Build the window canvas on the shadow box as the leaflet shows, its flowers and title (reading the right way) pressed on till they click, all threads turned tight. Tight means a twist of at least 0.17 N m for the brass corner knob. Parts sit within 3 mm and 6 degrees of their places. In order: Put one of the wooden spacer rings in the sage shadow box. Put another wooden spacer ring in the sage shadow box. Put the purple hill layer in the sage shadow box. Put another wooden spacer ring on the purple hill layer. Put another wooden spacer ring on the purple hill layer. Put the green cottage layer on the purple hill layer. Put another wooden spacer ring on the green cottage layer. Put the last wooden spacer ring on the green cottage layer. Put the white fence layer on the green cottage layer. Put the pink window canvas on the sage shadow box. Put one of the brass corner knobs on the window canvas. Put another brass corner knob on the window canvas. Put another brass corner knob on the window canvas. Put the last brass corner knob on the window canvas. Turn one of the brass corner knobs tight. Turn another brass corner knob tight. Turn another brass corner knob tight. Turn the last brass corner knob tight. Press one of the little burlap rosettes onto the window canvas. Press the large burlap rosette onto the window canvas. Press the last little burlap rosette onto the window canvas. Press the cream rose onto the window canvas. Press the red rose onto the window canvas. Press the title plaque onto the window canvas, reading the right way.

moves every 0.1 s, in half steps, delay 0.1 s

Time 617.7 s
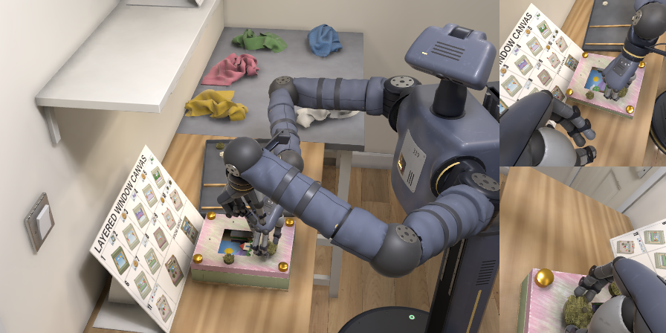C536 R510768529500600500438500421037t515521624i524572625m506573626r490543556l478542550e523710629 L503706485538592491556470423004t515463625i524444625m506444625r490460567l478461560e561682435

R500506500
R500504500
R500504500
hold
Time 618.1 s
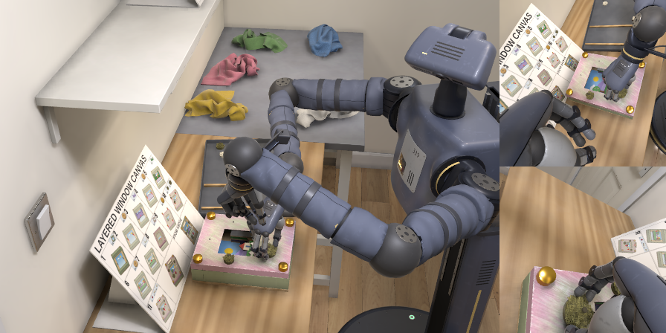C536 R510770529500600500438500421037t515521624i524572625m506573626r490543556l478542550e524711629 L503705485538592491556470423004t515463625i524444625m506444625r490460567l478461560e561682435

hold
hold
R500500500t501506499i500497500m500497499
Rt500499500i500499500m500499500
Rt500498500i500501500m500502500
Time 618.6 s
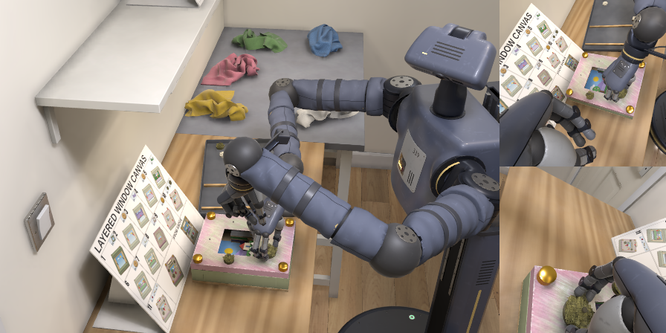C536 R510770529500600500438500421037t515521624i524572625m506573626r490543556l478542550e524711629 L503705485538592491556470423004t515463625i524444625m506444625r490460567l478461560e561682435

Rt500498500i500503500m500503500
Rt500497500i500505500m500504500
Rt500496500i500505500m500504500r500499502l500499501
Rt500497500m500502500r501497503l501498505
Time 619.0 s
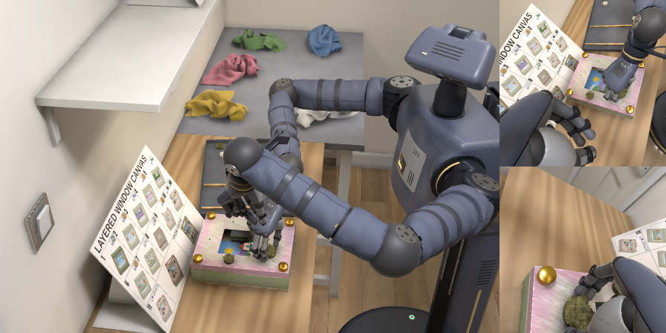C536 R510770529500600500438500421043t515518625i524575626m506576626r490543556l478542550e524711628 L503705485538592491556470423004t515463625i524444625m506444625r490460567l478461560e561682435

Rr500498506l500499504
Rr500499504l501499506
hold
R500494500r500500502l501499503
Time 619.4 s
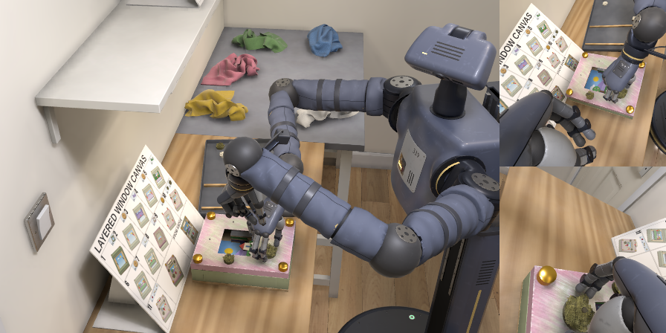C536 R510770529500600500438500421048t515515625i524578626m506578626r490540561l478540555e524711628 L503705485538592491556470423004t515463625i524444625m506444625r490460567l478461560e561682435

R500486500r500500502
R500476500r500500502l500500501
R500468500r500500502l500500501
R506472506r500500502
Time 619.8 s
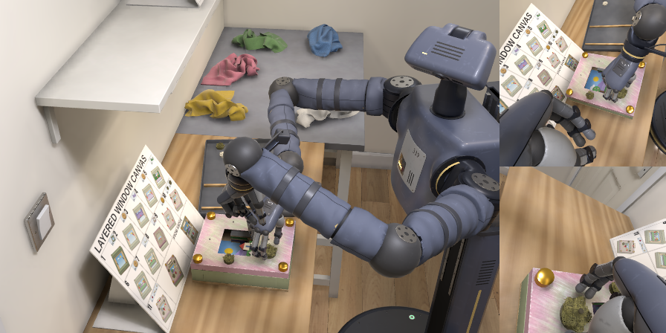C536 R510768529500600500438500422048t515515625i524578626m506578626r490540563l479539558e523710629 L503706485538592491556470423004t515463625i524444625m506444625r490460567l478461560e561682435

R513486519r500500502
R518498529
R520500532
R516502525
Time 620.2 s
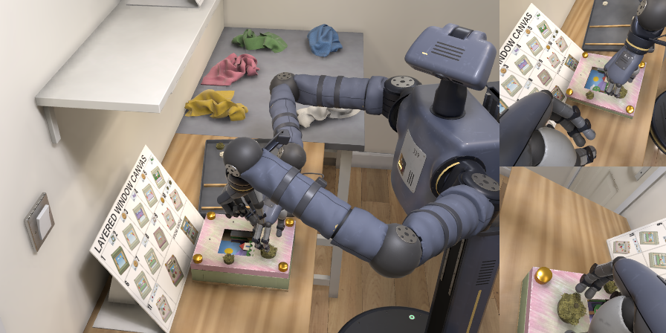C536 R512764532500600500438500421048t515515625i524578626m506578626r490540566l479539559e525708632 L503706485538592491556470423004t515463625i524444625m506444625r490460567l478461560e561682435

R507508511
R502512502
R500514500
R500514500
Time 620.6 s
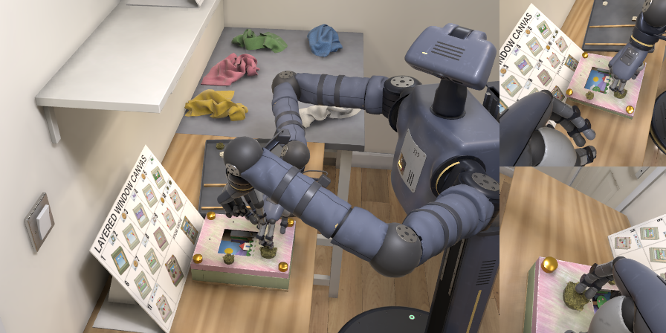C536 R514765535500600500438500421048t515515625i524578626m506578626r490540566l479539559e526709635 L503705485538592491556470423004t515463625i524444625m506444625r490460567l478461560e561682435

R502518502
R502524502i500501500e498502494
R502528502e498504494
R500530502m501502501
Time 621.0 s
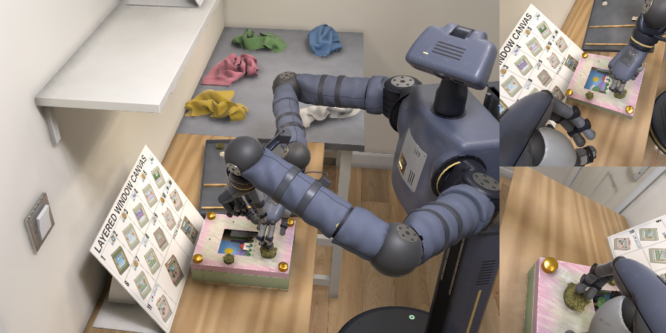C536 R514766535499600498438498421047t515515625i524577625m506577625r490540566l479539559e526710635 L503705485537592491556470423004t515463625i524444625m506444625r490460567l478461560e561683435

Ri500503501
hold
Rm501504502
Ri501504501m501504502
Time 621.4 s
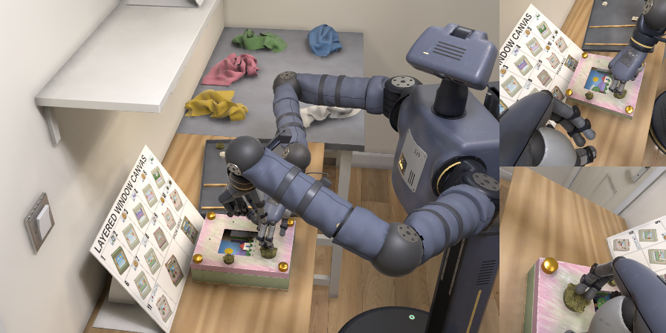C536 R514766535498600497438496421046t515515625i523576625m506576624r490540566l479539559e526710636 L503705485537592491556470423004t515463625i524444625m506444625r490460567l478461560e561683435

R502520504t500505500i500497501m500497501
R502506504
R502494502t500505500i500496501m500496501
R502480502t500505499i500496499m500498499
R497474514502502498500t501517497i499491498m500493498r500500498l500500498
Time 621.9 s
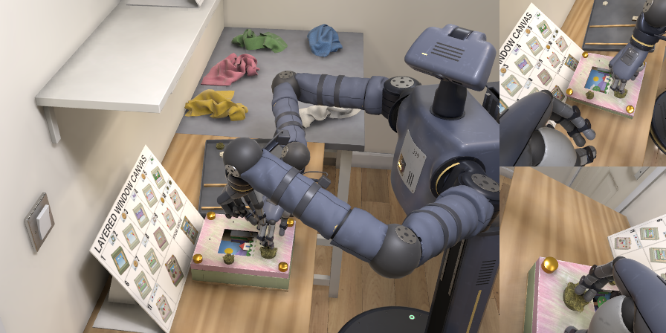C536 R514765535500600499438500421039t515520625i524574626m506574625r490540566l479539559e526709636 L502706485538592491556470423004t515463625i524444625m506444625r490460567l478461560e561683435

R489478535502508500500t500501500i500499500m500499500r500500501l500500501
R479494565502514500500t500496501r500500501
R469508596500520500500e544498583
R463516618500524500500e559500597
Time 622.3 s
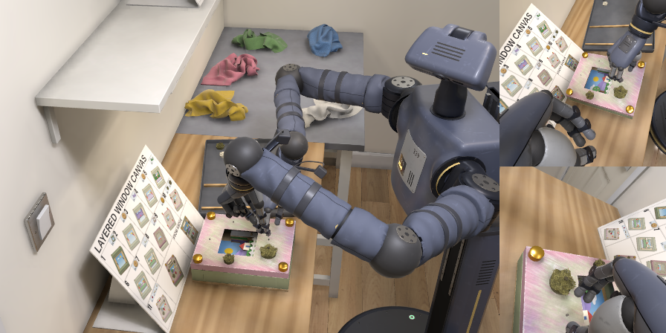C536 R511762545500600500432500426033t515523624i523572626m507572625r490540566l478539560e529707642 L503705485538592491556470423004t515463625i524444625m506444625r490460567l478461560e561683436

R463518624500526500500e567498595
R463520624500526500500
R463520622500526500500
R461520621502526500500
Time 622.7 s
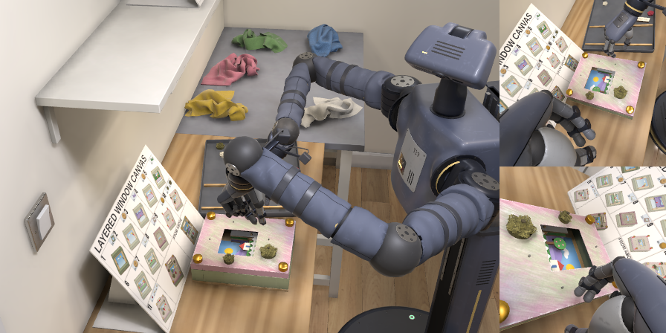C536 R503766571500600500420500440036t515521625i523572626m507572625r490540566l478539560e543707661 L503705485538592491556470423004t515463625i524444625m506444625r490460567l478461560e561682435

R461520623502526498500
R461518623500526500500
R461518623500526500500
R463518622500526500500e556490532
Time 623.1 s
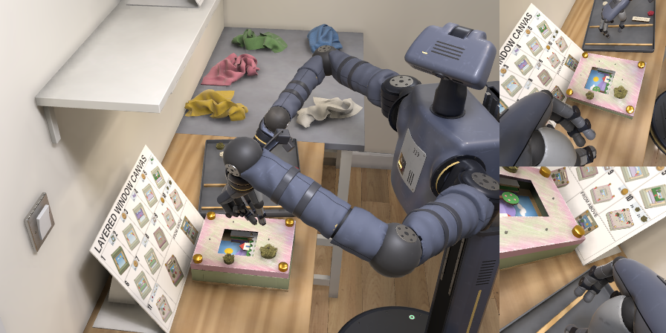C536 R495770598500600500410500457036t515521625i523572626m507572625r490540566l478539560e558707674 L503705485538592491556470423004t515463625i524444625m506444625r490460567l478461560e561682435

R463518622500526500500
R461518621502526500500
R461520623502526500500
R461518623500526500500
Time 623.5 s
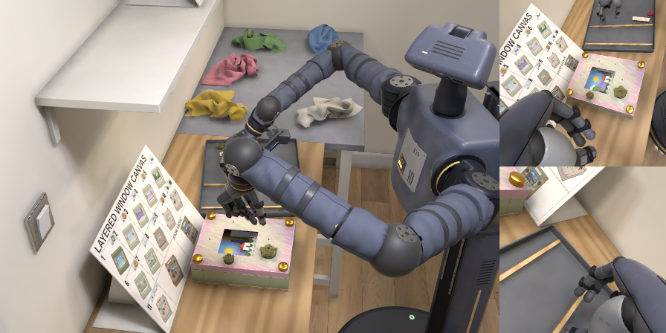C536 R487774624501600500403501475036t515521625i523572626m507572625r490540566l478539560e569706680 L503705485538592491556470423004t515463625i524444625m506444625r490460567l478461560e561682435

R463520624500526500500
R461518621500526502500
R461518621502526502500
R461518619502526500500
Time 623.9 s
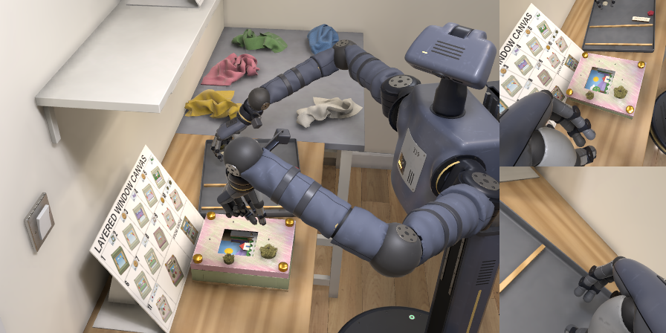C536 R479778650500600499400500494036t515521625i523572626m507572625r490540566l478539560e574706682 L503705485538592491556470423004t515463625i524444625m506444625r490460567l478461560e561682435

R463518618500526500500
R468516602500522500500e482498495
R476512578502518500500
R482504547502510502500
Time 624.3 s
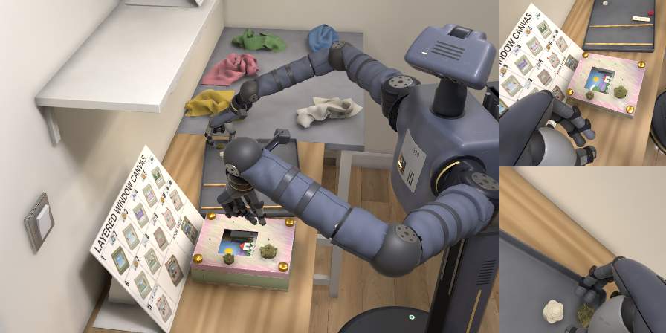C536 R472782673501600499401501511036t515521625i523572626m507572625r490540566l478539560e571707681 L503706485538592491556470423004t515463625i524444625m506444625r490460567l478461560e561682435

R495502520
hold
hold
hold
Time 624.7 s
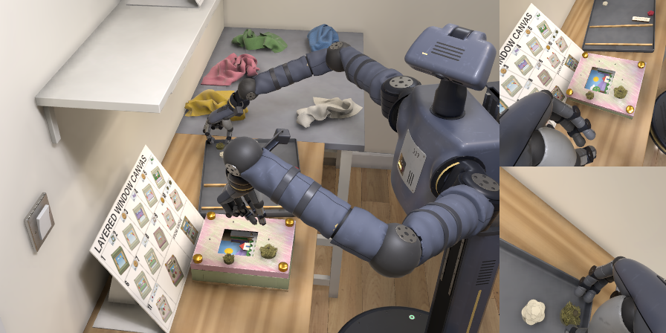C536 R471783678500600500401500514036t515521625i523572626m507572625r490540566l478539560e570707680 L503705485538592491556470423004t515463625i524444625m506444625r490460567l478461560e561683436

R500506500500502500500
R502512500
R502518498
R502518498502500500500
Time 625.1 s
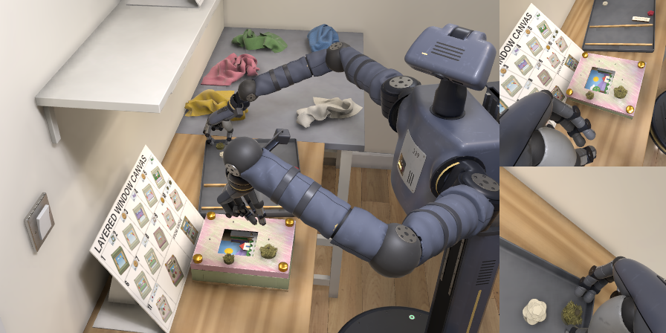C536 R471784678500600500401500515036t515521625i523572626m507572625r490540566l478539560e569707680 L503705485538592491556470423004t515463625i524444625m506444625r490460567l478461560e561683436

R500516500
R500510500
R500504500
hold
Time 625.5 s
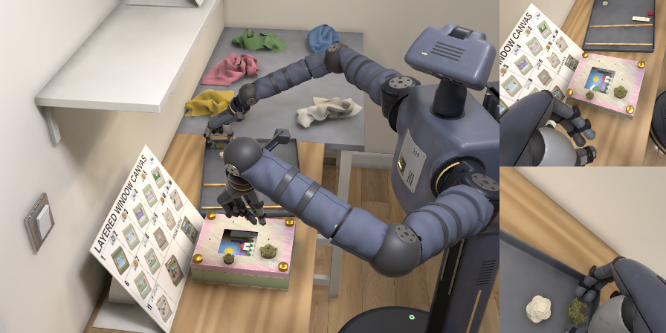C536 R471787678500600500401500515036t515521625i523572626m507572625r490540566l478539560e569708679 L503706485538592491556470423004t515463625i524444625m506444625r490460567l478461560e561683436

R500500500
hold
Rt500505500i500495500m500496500
Rt500506500i500494500m500495500
Rt500506500i500494500m500495500
Rt500505500i500494500m500495500
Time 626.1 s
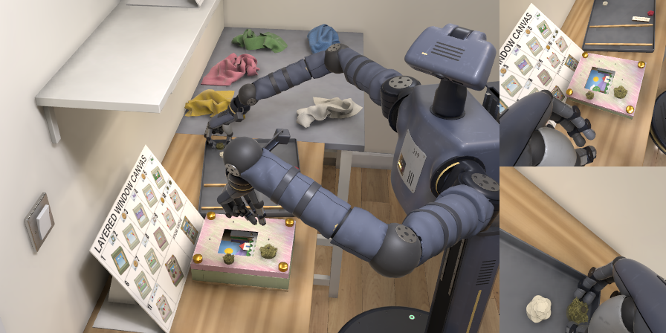C536 R471787678500600500401500515027t515526625i523567626m506568625r490540566l478539560e569708679 L503705485538592491556470423004t515463625i524444625m506444625r490460567l478461560e561683436

Rt499500500m500495500
Rt500503499i500498499m500499499l501500499
Rt501509498i500498499m500498499r500500498l501500498
Rt501513497i499497499m500498499r500500497l501500497
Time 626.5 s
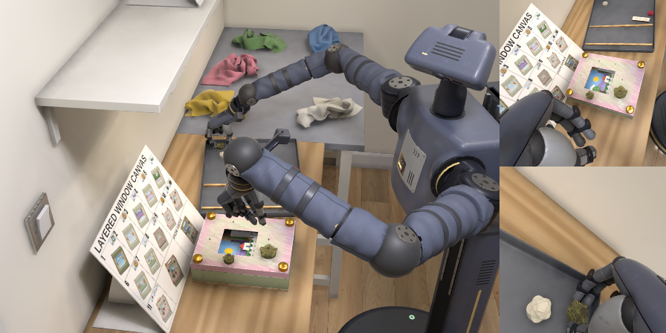C536 R471787678500600500401500515024t515526625i524564626m507566625r490540566l479539560e569708679 L503705485538592491556470423004t515463625i524444625m506444625r490460567l478461560e561683436

Rt501511497i499496499m500496499r500500497
Rt501511497i499494498m499494498r500500497l501500497
Rt501510498r500500497
Rr500500497l500500498
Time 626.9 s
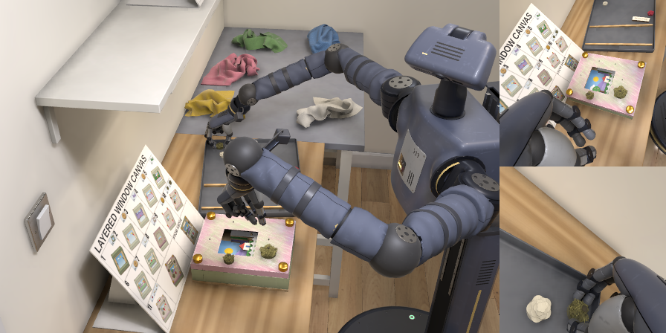C536 R471787678500600500401500515022t515529624i524565625m506567625r490540562l479539556e569708679 L503705485538592491556470423004t515463625i524444625m506444625r490460567l478461560e561683436

Rr500500497l500500498
R500498500
R500488500r500501497l500501498
R500476498
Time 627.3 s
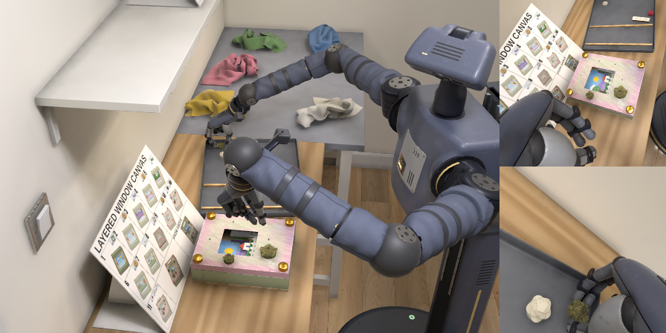C536 R471787678500600500401500515022t515528625i524564625m506566625r490540559l479540554e569708679 L503705485538592491556470423004t515463625i524444625m506444625r490460567l478461560e561683436

R501470490
R504472476t500511497r499501499l500501498
R508478448
R512482421
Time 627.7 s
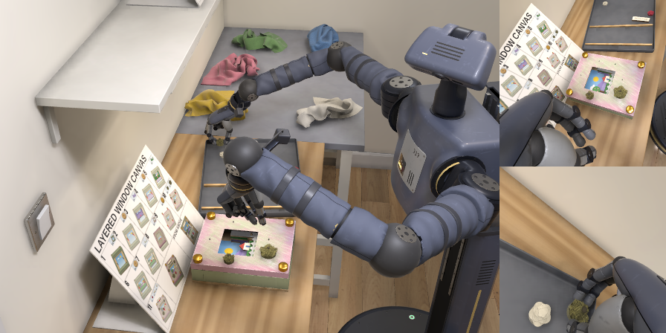C536 R471781674500600501401500515022t515528625i524564625m506566625r490541557l478541552e570707680 L503705485538592491556470423004t515463625i524444625m506444625r490460567l478461560e561683436

R514482393r500501499
R517478373
R518478365
R518478367
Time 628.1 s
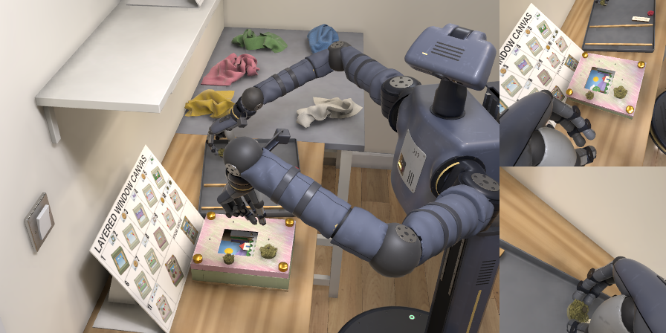C536 R474777650500600501401500515022t515528624i524564625m506566625r490542556l478541551e570706680 L503705485538592491556470423004t515463625i524444625m506444625r490460567l478461560e561683436

R518478365e455496479
R518478365e444494470
R518478367
R518478367
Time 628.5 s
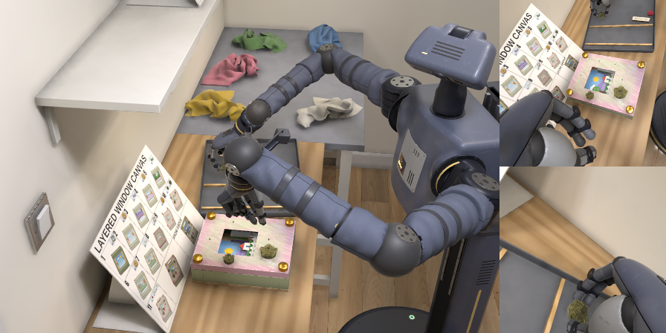C536 R478772622500600501401500515022t515528624i524564625m506566625r490542556l478541551e560706675 L503705485538592491556470423004t515463625i524444625m506444625r490460567l478461560e561682435

R518478367
R518478365e421500430
R518478365e422496422
R518478367e424496412
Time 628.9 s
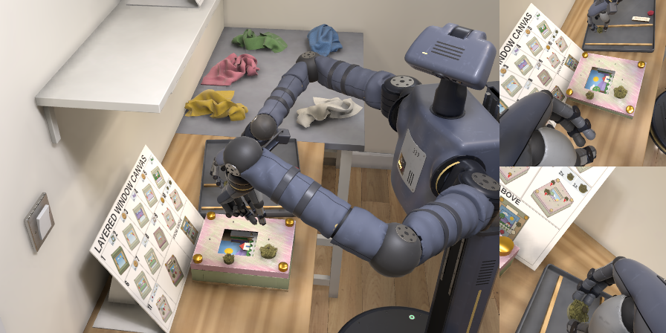C536 R481767593500600501401500515022t515528624i524564625m506566625r490542556l478541551e545707663 L503705485538592491556470423004t515463625i524444625m506444625r490460567l478461560e561682435

R518478371e431496407
R517478379
R515484401
R511488431
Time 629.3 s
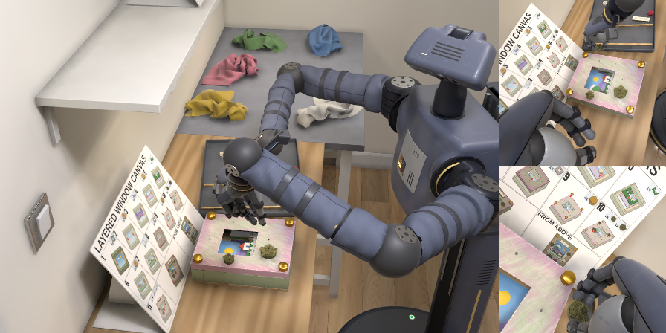C536 R485763567500600501401500515022t515528624i524564625m506566625r490542556l478541551e530706644 L503706485538592491556470423004t515463625i524444625m506444625r490460567l478461560e561683436

R505494464
hold
hold
hold
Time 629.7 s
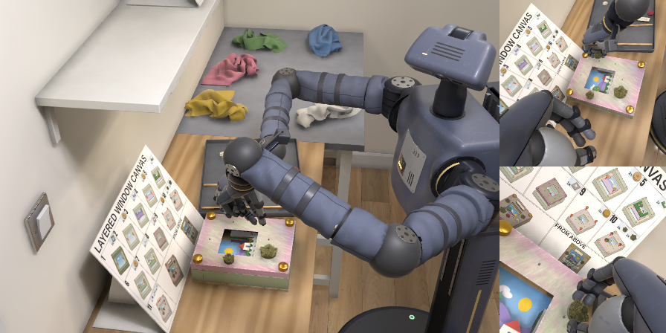C536 R486762560500600501401500515022t515528624i524564625m506566625r490542556l478541551e526707635 L503705485538592491556470423004t515463625i524444625m506444625r490460567l478461560e561683436

hold
hold
R502512500
R502524500
R500528500
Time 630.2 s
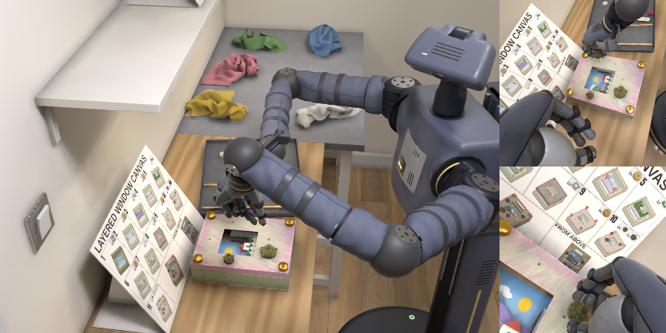C536 R486763560500600501401500515022t515528624i524564625m506566625r490542556l478541551e526707636 L503705485538592491556470423004t515463625i524444625m506444625r490460567l478461560e561683436

R498526500
R500520500e500506498
R500514500
R500508500
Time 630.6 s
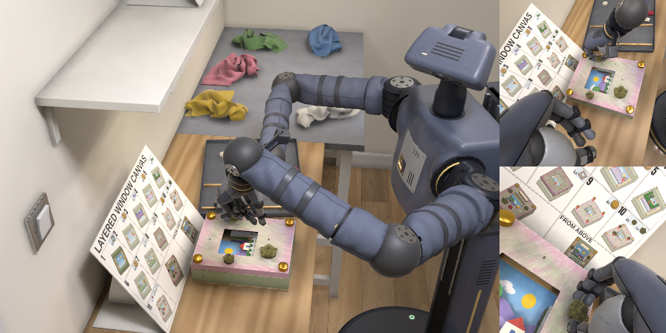C536 R486768560500600501401500515022t515528624i524564625m506566625r490542556l478541551e526710635 L503705485538592491556470423004t515463625i524444625m506444625r490460567l478461560e561683435

R502508500
R500506500
R500504500
R500502500
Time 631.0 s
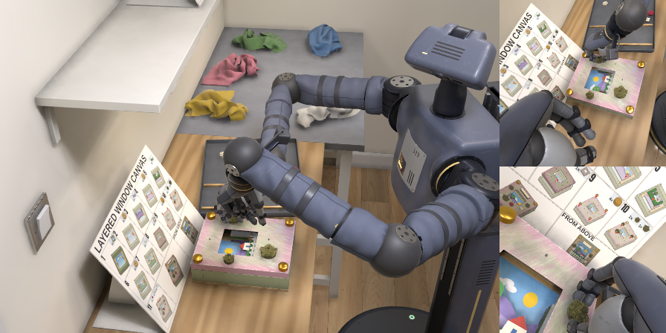C536 R486770560500600501401500515022t515528624i524564625m506566625r490542556l478541551e526710635 L503706485538592491556470423004t515463625i524444625m506444625r490460567l478461560e561682435

hold
hold
Rt501508498i499496499m500496498r500501500
Rt500503500i500499500m500498500
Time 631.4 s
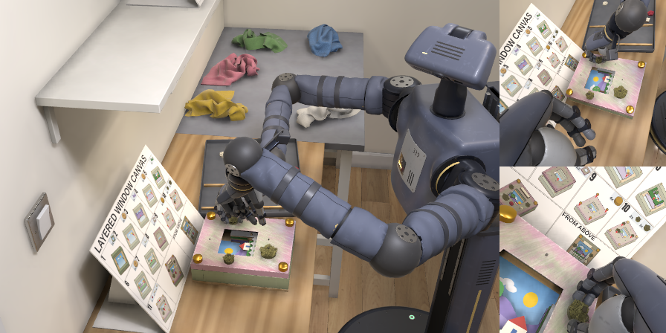C536 R486770560500600501401500515022t515528624i524564625m506566625r490542556l478541551e526711635 L503705485538592491556470423004t515463625i524444625m506444625r490460567l478461560e561682435

Rt500499500i500501500m500501500r500499500
Rt500498500i500502500m500502500r500499500
Rt500497500i500503500m500503500
Rt500496500i500504500m500504500
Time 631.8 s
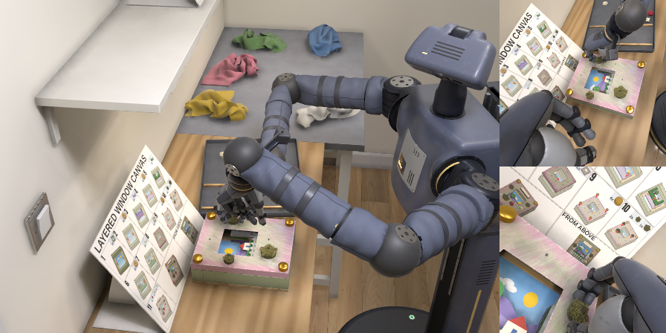C536 R486770560500600501401500515026t515526625i524566625m506568625r490542556l478541551e526711635 L503705485538592491556470423004t515463625i524444625m506444625r490460567l478461560e561682435

Ri500504500r500500503l500500503
Ri500503500r500499504l500499503
Ri500502500r500499507l501498506
Rl500499504
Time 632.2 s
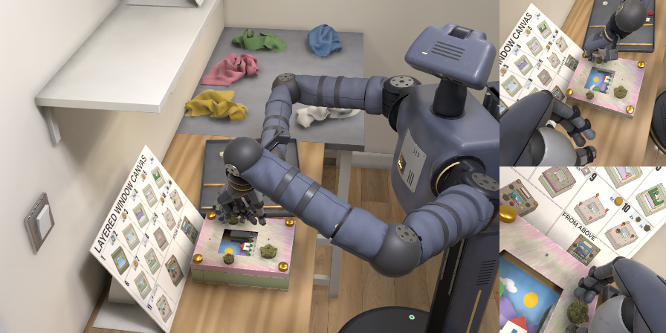C536 R486770560500600501401500515033t514522625i524570625m506571625r490541560l478541554e526711635 L503705485538592491556470423004t515463625i524444625m506444625r490460567l478461560e561682435

R500498500r500500504l500500503
R500490500l500500502
R500482500r500500502l501499502
R502474502l500500501
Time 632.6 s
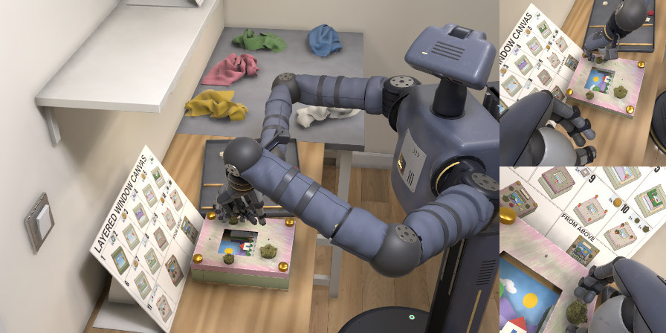C536 R486769560500600500401500515034t514522625i524571625m506571625r490541565l478540558e526710635 L503706485538592491556470423004t515463625i524444625m506444625r490460567l478461560e561682435

R504472500l500500501
R512482499
R520494497
R526500500e500492500
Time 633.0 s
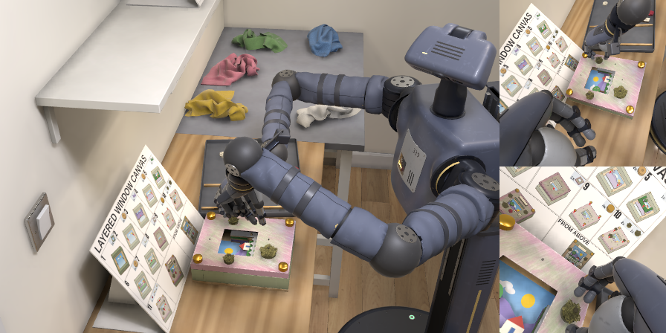C536 R487765560500600500401500515034t514522625i524571625m506571625r490541566l478539559e526708636 L503705485538592491556470423004t515463625i524444625m506444625r490460567l478461560e561682435

R526500500e500492500
R516504499e500500500
R506510498
R502514498
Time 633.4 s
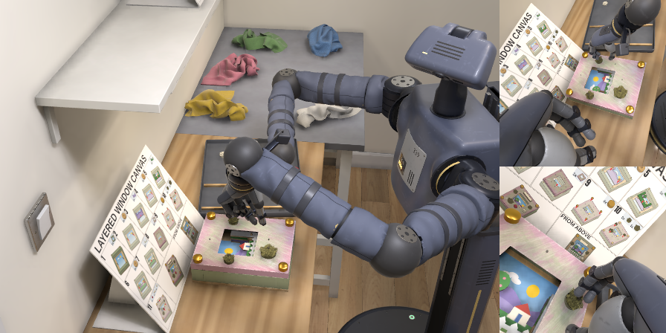C536 R492765560500600501401500515034t514522625i524571625m506571625r490541566l478539559e526708636 L503706485538592491556470423004t515463625i524444625m506444625r490460567l478461560e561682435

R500514500
R500516500m501500500
R500518500
R502522500
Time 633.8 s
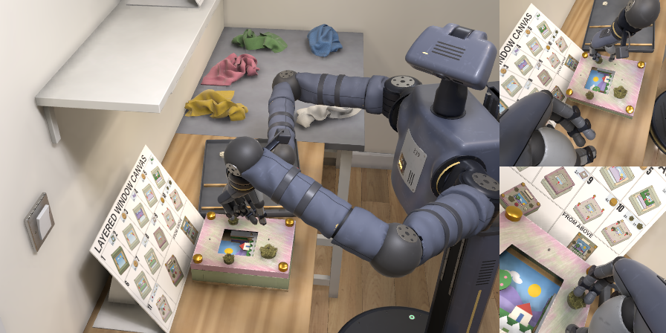C536 R491767559499600500401499515033t514522625i525572625m505569624r490541566l478539559e526709636 L503705485537592491556470423004t515463625i524444625m506444625r490460567l478461560e561682435

R502526500m502503502
Rm502504502
Ri498498500m502505503
Ri497498500m503506503
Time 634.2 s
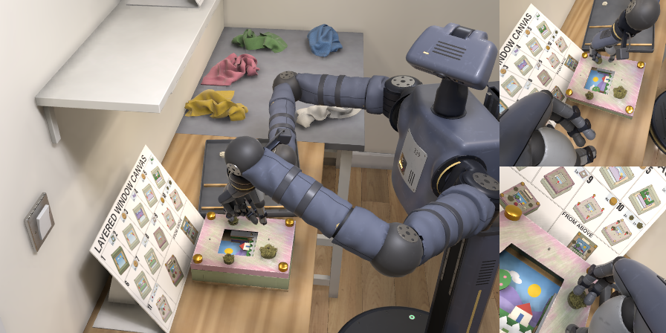C536 R491768560498600500401498515033t514522625i525573625m505568624r490541566l478539559e526710636 L503705485537592491556470423004t515463625i524444625m506444625r490460567l478461560e561682435

Ri497497500m503507503
hold
R500524500i496496500m503508504
R500526500m504508504
R500528500m504509504
Ri495496499m504510504
Rm505511504
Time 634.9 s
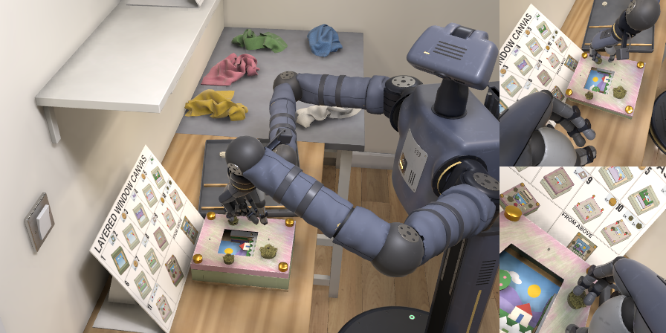C536 R491768560497600500401497515033t514522625i525573626m505568624r490541566l478539559e526710636 L504705485537592491556470423004t515463625i524444625m506444625r490460567l478461560e561682435

Ri495495499
R502524500m505513504
R502512500i494495499m506514505
R500496500m506514505
R498482500m506514505
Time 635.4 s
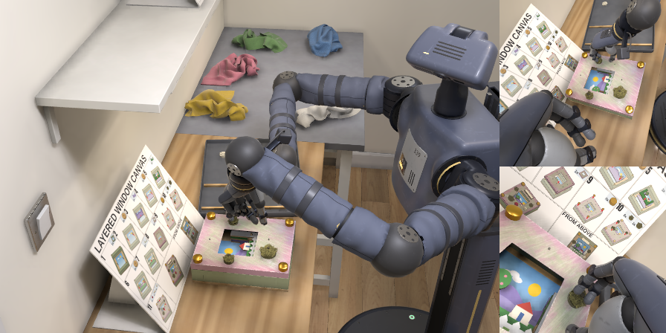C536 R492767560498600501401498515035t514522625i524575626m506570625r490541566l478539559e526710636 L503705485537592491556470423004t515463625i524444625m506444625r490460567l478461560e561683435

R498472502i496491499m505513503
R497476518i500496499m503508500
R492486548i503502500m497493497e521484548
R486506585i503504501m495490497e539494575
